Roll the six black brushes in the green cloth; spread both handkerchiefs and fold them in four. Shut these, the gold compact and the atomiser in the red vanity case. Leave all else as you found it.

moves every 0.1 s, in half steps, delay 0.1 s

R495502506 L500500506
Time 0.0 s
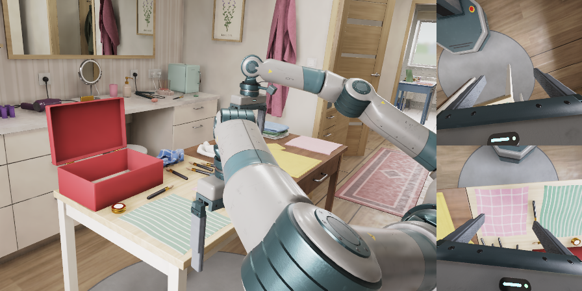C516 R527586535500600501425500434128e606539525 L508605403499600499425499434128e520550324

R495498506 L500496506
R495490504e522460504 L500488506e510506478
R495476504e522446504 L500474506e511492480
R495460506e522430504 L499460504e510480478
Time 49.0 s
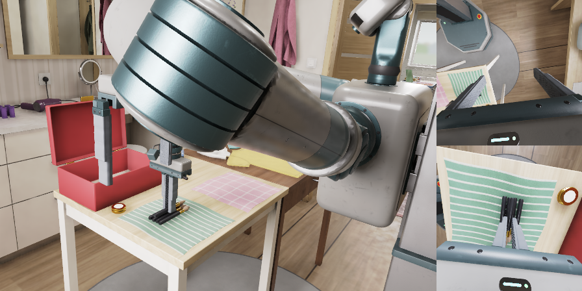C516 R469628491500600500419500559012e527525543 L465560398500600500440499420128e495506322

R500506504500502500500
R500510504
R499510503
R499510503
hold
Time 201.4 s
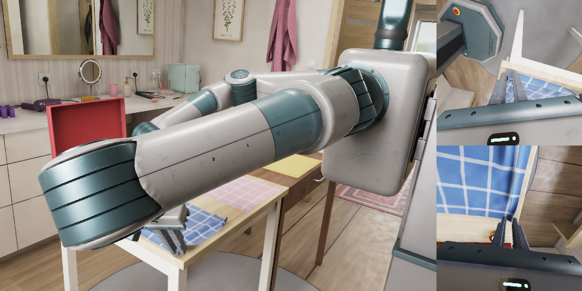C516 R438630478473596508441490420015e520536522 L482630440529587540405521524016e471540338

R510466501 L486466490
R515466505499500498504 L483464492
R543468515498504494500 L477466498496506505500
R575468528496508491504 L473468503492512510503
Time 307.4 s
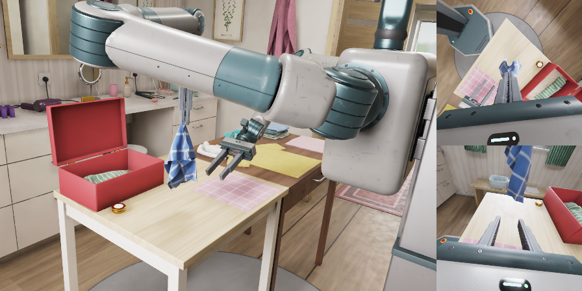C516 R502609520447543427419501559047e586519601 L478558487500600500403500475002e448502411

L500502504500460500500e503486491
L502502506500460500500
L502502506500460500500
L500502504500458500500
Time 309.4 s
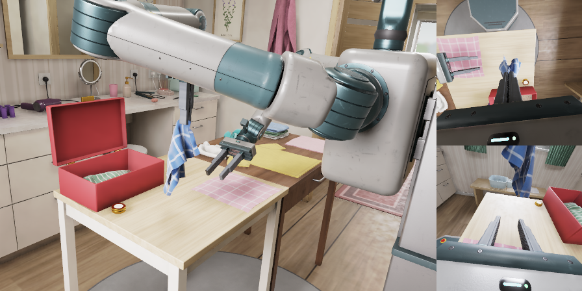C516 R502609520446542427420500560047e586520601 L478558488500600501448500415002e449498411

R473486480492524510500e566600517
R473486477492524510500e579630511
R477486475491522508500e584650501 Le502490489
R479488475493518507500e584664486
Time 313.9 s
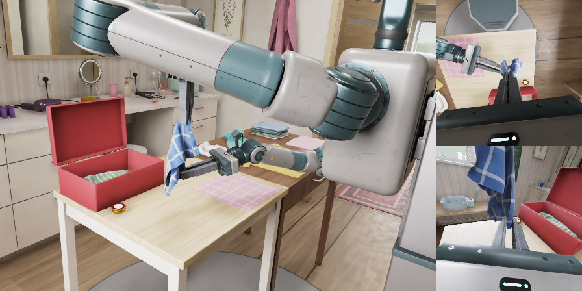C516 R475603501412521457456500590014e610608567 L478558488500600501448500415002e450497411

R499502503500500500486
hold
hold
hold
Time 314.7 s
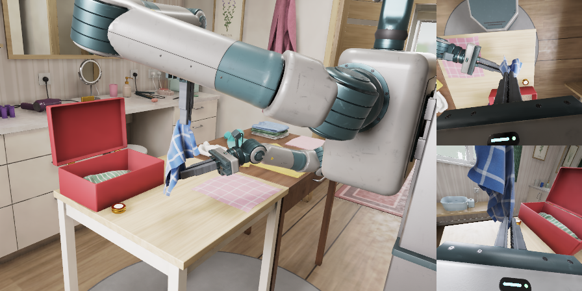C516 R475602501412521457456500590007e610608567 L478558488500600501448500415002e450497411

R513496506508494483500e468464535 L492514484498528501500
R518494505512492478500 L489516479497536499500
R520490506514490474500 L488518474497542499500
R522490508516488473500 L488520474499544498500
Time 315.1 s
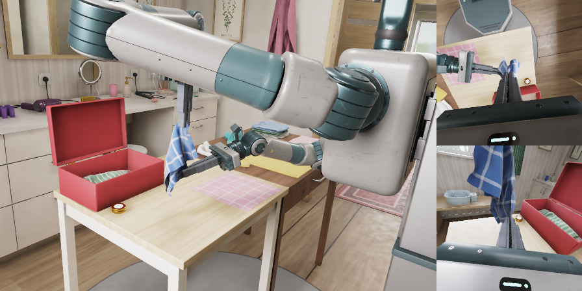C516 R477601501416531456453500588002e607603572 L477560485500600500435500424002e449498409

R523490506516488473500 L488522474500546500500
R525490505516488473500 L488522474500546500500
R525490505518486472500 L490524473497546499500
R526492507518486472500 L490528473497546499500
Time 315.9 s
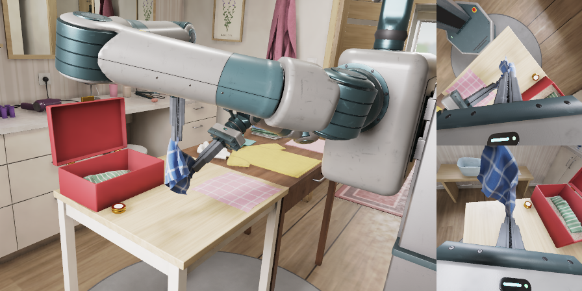C516 R486597502437563455441499581002e592582585 L474568475502600499406501467002e447507398

R529496505524484470500 L493538471497546495500
R530496507524484470500 L493538471498546494500
R531498504524484470500 L494540473498544494500
R530500502524484470500 L495540474498544494500e503522465
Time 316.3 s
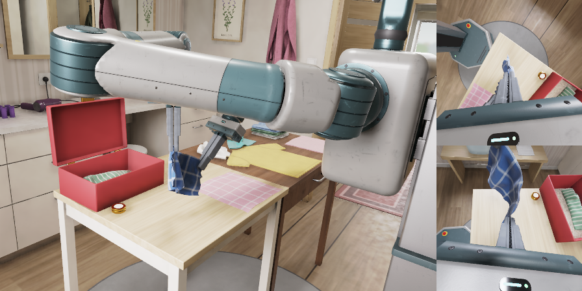C516 R491596503453578460434499575002e582571588 L473574470504600497400504493002e447512394

R531502499523484469500 L498546475498544494500e503522465
R532504501523484466500 L501550476498544494500e503524465
R532504501522484464500 L504556476499542491500
R532506498524486463500 L506560477499540491500
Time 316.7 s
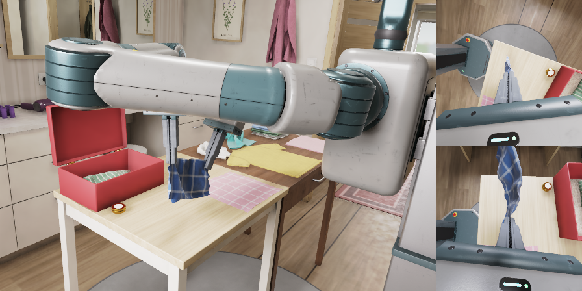C516 R496596502471590467427502568002e571561587 L473581465507600495402508518002e447516389

R531506497523486462500 L508560478499540491500
R533508496523486462500 L509560480499540491500
R533508496523486462500 L507560481499540491500
R531508497522486464500 L509560480499540491500
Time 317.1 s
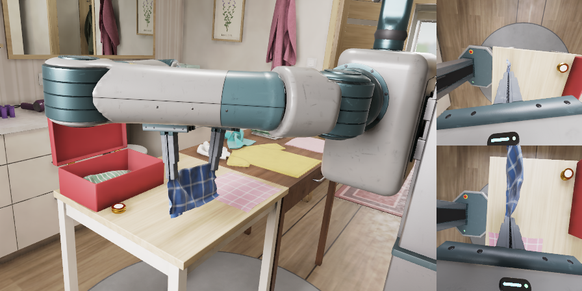C516 R501597501494597478423510563002e560553582 L474591461511599492409513540002e447522386

R527508497519488471500e438456455 L506552484499534491500
R521506499515490476500e451460465 L506540487498526494500
R513504501e465466475 L503524493500516496500
R507504503 L502512499
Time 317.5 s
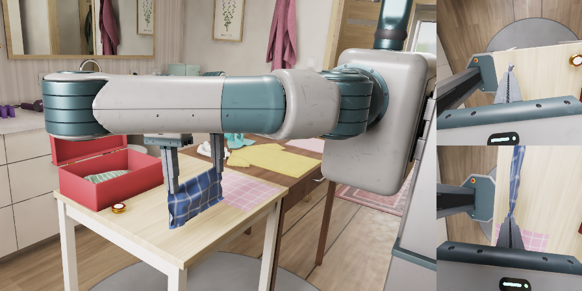C516 R505598500512599489421516559002e550547576 L475599458514598490419517556002e448527385

R502502503501498497500
hold
R499504503
hold
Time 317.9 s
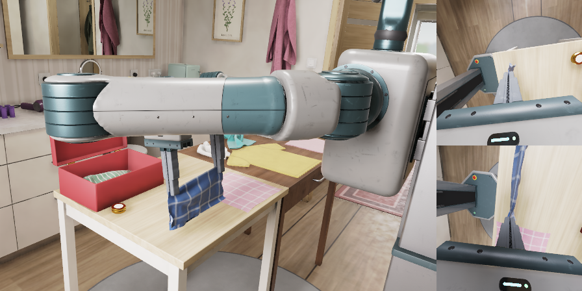C516 R506598500514598490421517559002e549545575 L475599458514598490420518558002e448528385

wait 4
R511506495498500497500 L509504496496500498500
R523506488496500493500 L520506487494500494500
R539508475492500488500 L538506473492502491500
R550508468489500486500 L549506466490502488500e504496476
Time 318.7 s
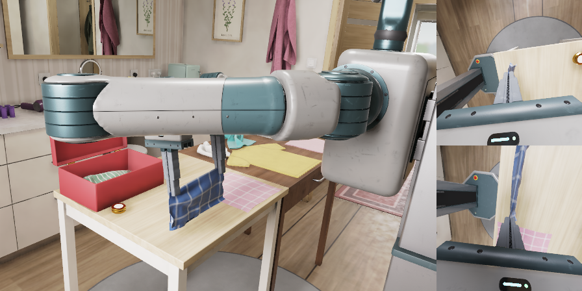C516 R507598499515598489421519559002e549546575 L476599457515598488421519558002e448528385

R559508459488500484500 L557508459488500484500
R562508460486500483500 L560508457486500483500
R564510459486500483500 L560508457486500483500
R564510459486500483500 L561508458488500481500
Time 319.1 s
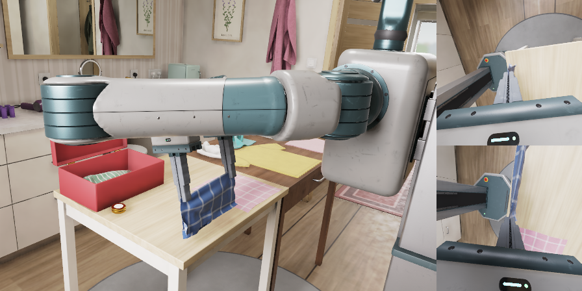C516 R516599493523596483423529557002e550550574 L485600450523596483423529556002e448529383

R561510458486500483500 L561508458488500481500
R561510458486500483500 L561510458486500483500
R556520464488500481500 L553518461486502483500
R545532471490498485500 L544530469489502486500
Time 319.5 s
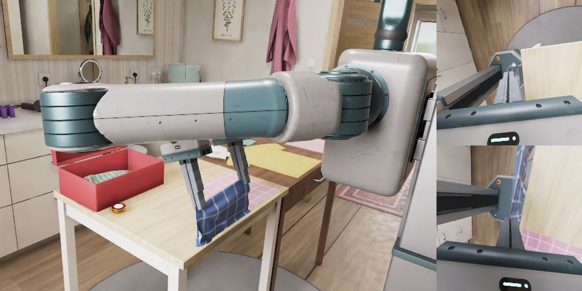C516 R527600485532592476426540555002e551555573 L495601443532592476426540554002e449532381

R531546482492500488500 L529544482492500488500
R516556492493500493500 L515554490495500492500
R506560498 L505560497
R499562503498500497500 L499560503498500497500e505522492
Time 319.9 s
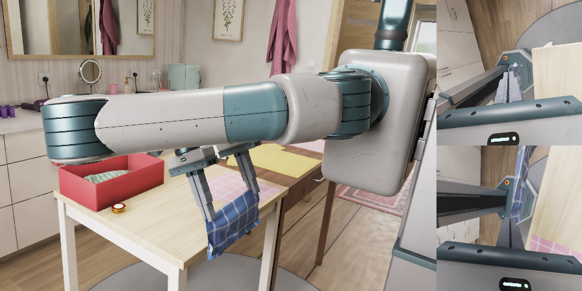C516 R533606481539588472430548552002e553562572 L501607438538588471429548552002e449536380

R493558507498500497500 L493558507496500498500e503520501
R485554514498500497500 L484552512496500498500e500514504
R475544521498500497500 L475544521498500497500
R467534526498500497500 L470534527498500497500
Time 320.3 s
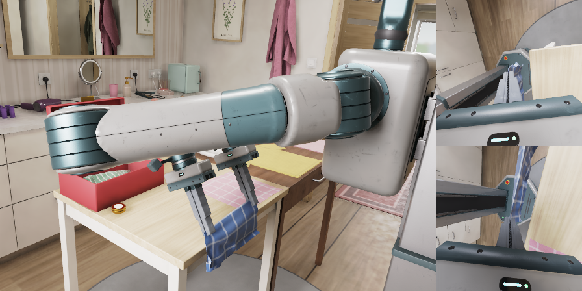C516 R532616481541586470431550551002e555568571 L500616439540586470431550551002e450541382

R463528528498500497500 L465528527498500497500
R462526529496500498500 L463526528498500497500
R462526529496500498500 L462526529498500497500
R463526531498500497500 L462526529496500498500
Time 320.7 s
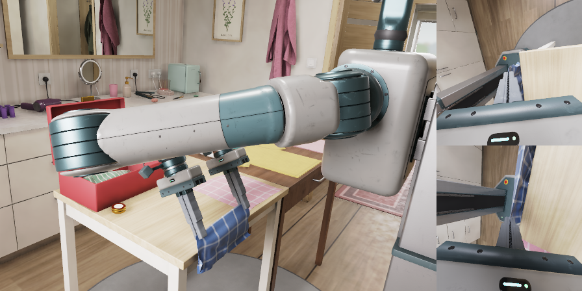C516 R526621485542585469432553551002e556569570 L495621443542585469432553551002e449543386

R463524531498500497500 L462524529496500498500
R461524532498500497500 L463522531496500498500
R458522531498500497500 L461520532498500497500
R457520533 L458520534
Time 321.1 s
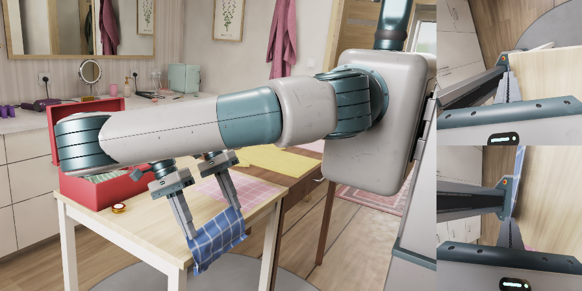C516 R520624490544583467433555550002e555570569 L489625447544583467433555550002e449545391

R455516534499500498500 L455516534499500498500
R453514535 L452514536
R453512537 L453512537
R453512537 L453512537e496492531
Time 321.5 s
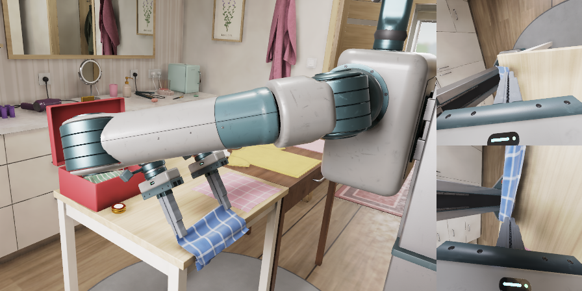C516 R513627495546582466434557549002e552569567 L482628452546582466434557549002e449547397

R453512537500500500500 L453510537e497494533
R452512536499500498500 L452510536498500501500e498496534
R452510536 L452510536e499500536
R452510536 L452510536499500498500
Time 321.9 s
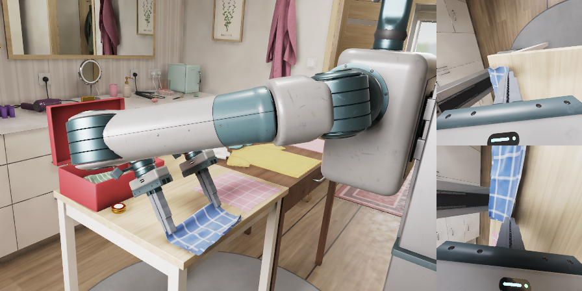C516 R505628501546582466434557549002e549567565 L474629458546582466434557549002e448547403

R455508534 L454508536
R460508533 L457508533
R461508532 L461508532
R462508529 L462506529
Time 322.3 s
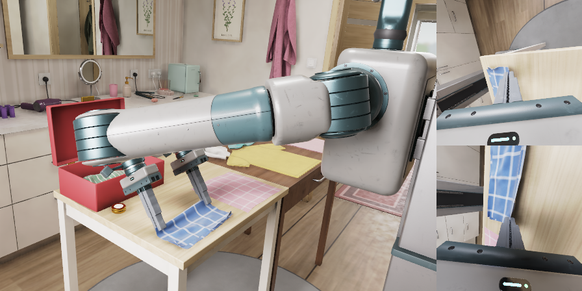C516 R497630507547582466435558549002e545565561 L466630464547581466435558548002e449548410

R462506529 L463506531
R462506529 L462506529
R469506525 L469506525
R475506521 L474504519
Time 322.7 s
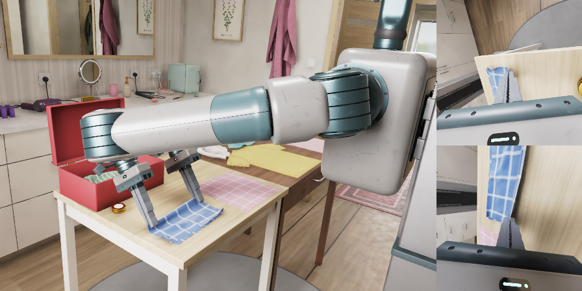C516 R491630512547582466435558549002e541563557 L460631469547581466435558549002e449549416

L484504512
hold
R498502504
R499502503
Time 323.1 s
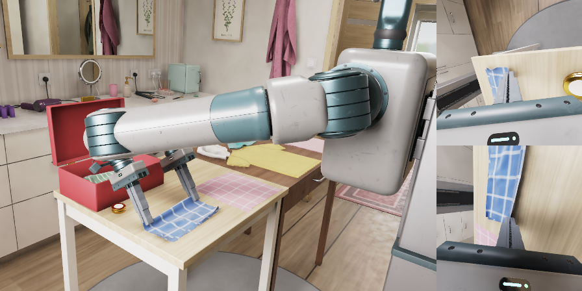C516 R488631514546582466434558549002e539562554 L456631471547581466435558548003e450549420

hold
hold
R506498498498500501514 L506500498499500503514
R509496496 L509496496
R509496496 L508498497
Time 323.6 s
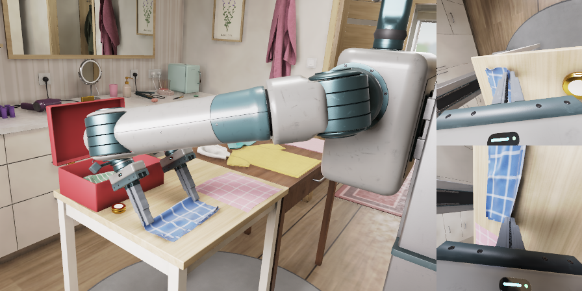C516 R488631514546582466434557549005e539561555 L457631471547582465434558548015e450549420

L506500498500500500500
hold
hold
hold
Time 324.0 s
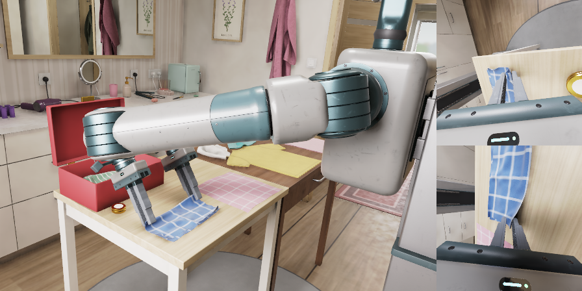C516 R489630513546582466434557549016e540562556 L458630470546582466434557549017e450549418

hold
hold
R502500499 L501500502
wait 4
R494500506501500502500 L496500505501500502500
R489496509502500503500 L491496508502500503500
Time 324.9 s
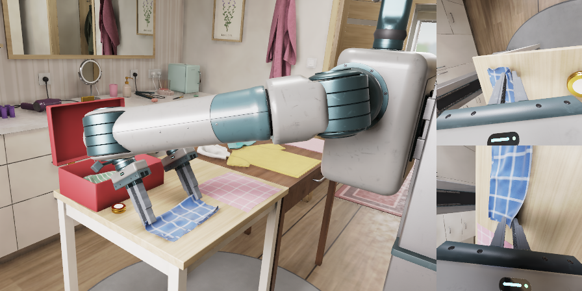C516 R489629513546582466434557549016e540562556 L458630470546582466434557549017e450548418

R481492515506500506500 L483490514503500505500e495480496
R477488520507500507500 L479486519507500507500
R474484522508500509500 L477484520508500509500
R475480521509504511504 L480480517508496512503
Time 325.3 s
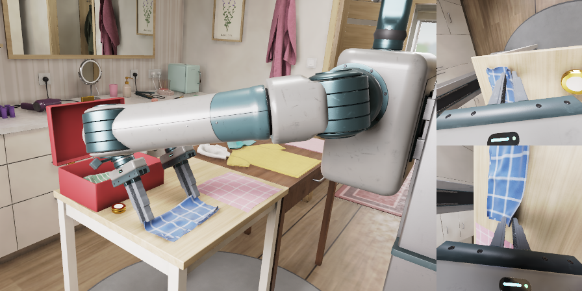C516 R486628515544584468433555550016e539560556 L455629472544584467433555550017e449547419

R481480515515512512500 L489478512507488519500
R488478510520520513503 L498476504507478526504
R493478504523528514500 L506474498508472531500
R498476501525530513503 L513474494509468530504
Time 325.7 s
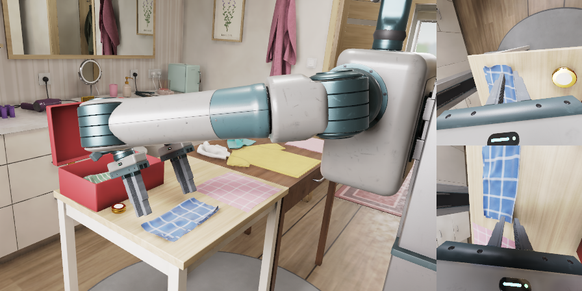C516 R483625518537589472432546557023e540556559 L453625474537589473425545548023e448543415

R499478498525532513500 L519476493509468530500
R499480498525532513503 L519478493509468530500
R500486496521534510500 L521482491507466526500e499472439
R501490497517536508500 L521486491504462521504e500474448
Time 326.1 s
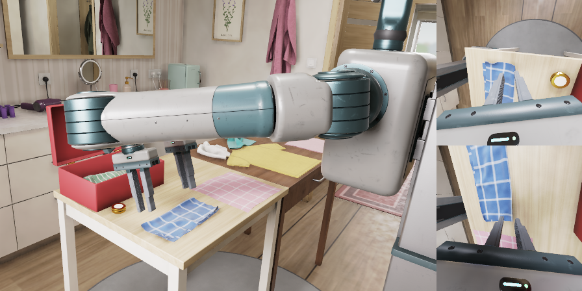C516 R482620517526595481441531575029e543553565 L455621473524596484411528535027e447538403

R499494498515540505500 L522490490503460515500
R499496498511542502504 L522494490503458512500
R499498498510544501500 L525498491504456509500
R500500496510544501500 L525500491503456508504
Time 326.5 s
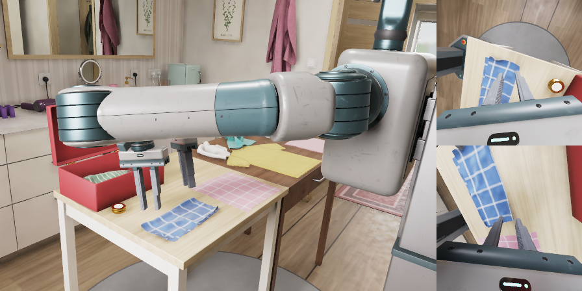C516 R482619516519597485459522588033e545551568 L459618471516598491403517515031e447535397

R500500496510544501500 L527502490503456508500
R500500496510544501504 L528502489503456508500
R500502496508544502500 L528502489503454508500
R500502496508544502500 L528502489503454508504
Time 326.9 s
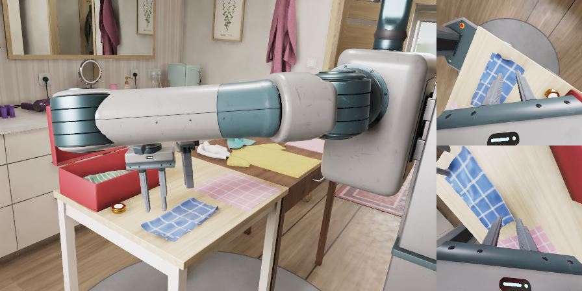C516 R482618516515598487482516597037e546551569 L463618469512599496401511490035e447535391

R500504496507544500500 L528504489503454508500
R500504496509544499503 L528504489503456508500
R498504494510544501500 L527504490503456508500e505496471
R498504494510544501500 L527504490503456508504
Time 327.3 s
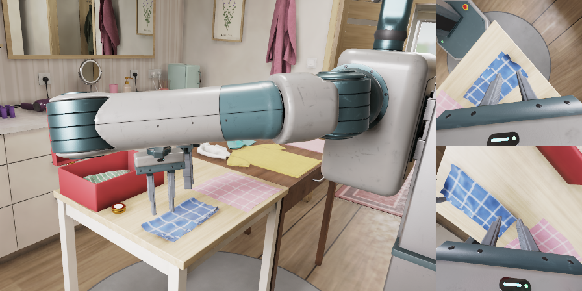C516 R482618514511599488508511599040e546551570 L468618467507600500407507464039e448536387

R498504494510544501500 L528504492503456508500
R498504494510544501504 L528502492503456508500
R497504492510542501500 L527504494503456508500
R496504491508542502500 L526504495503456508503
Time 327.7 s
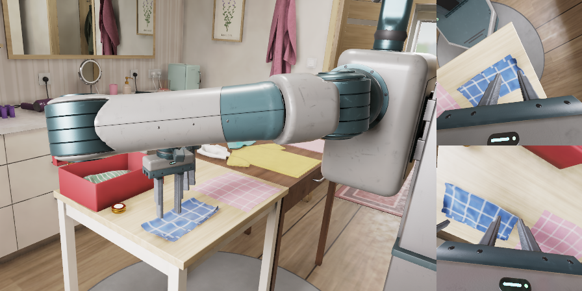C516 R482618513508599492533505594044e546552569 L472618465502600503419503442043e448537385

R495506489508542502500 L527506502503456508500
R492508484507538500500 L530506509502460506500
R479512464504528500500 L538514530500472504500
R466518443 L547520551e493518564
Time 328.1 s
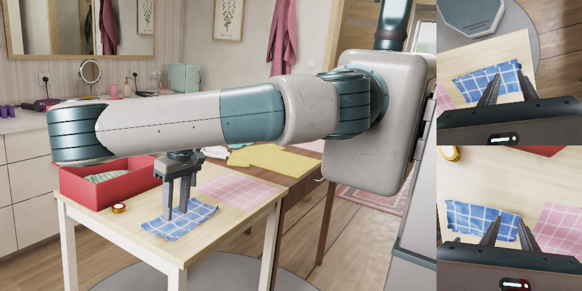C516 R481619511506600495554501584044e545552568 L477619464496600504436501424046e448539386

R457524425 L550524567e494518583
R453524423 L549524576e496516590
R458522432 L543522570
R468516447 L534518557
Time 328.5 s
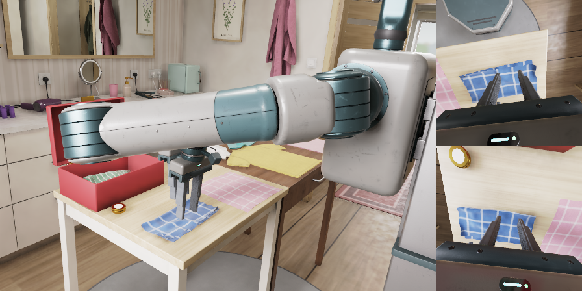C516 R475622500506600496560500580044e537553557 L484622473495600504441500420046e448543400

R481512467 L520512535
R490506485
L503504508
hold
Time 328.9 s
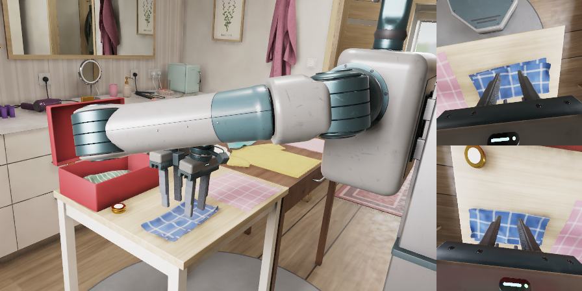C516 R470624493506600496559500580044e533554550 L489624480495600504441500420046e448545409

hold
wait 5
R499512503 L498512504
R500522504 L498520504
R499534506 L499532506
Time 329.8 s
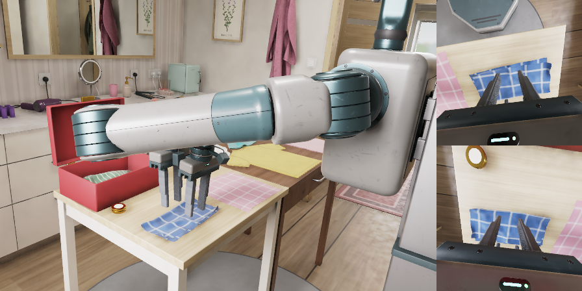C516 R470624493506600496559500580044e533554550 L489624480495600504440500420046e448546409

R499538506 L499540506
R499538506 L500538504
R500532504 L499532503
R499524503 L499522503
